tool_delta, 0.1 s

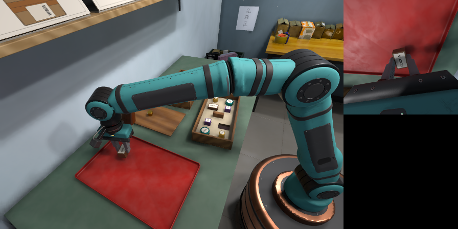R -231 527 410, 0 100 0, -98 0 19, 31. Base. Camera 584, -5 66 75, 100 7 0

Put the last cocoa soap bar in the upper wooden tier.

R493486456500500495469 B500500500
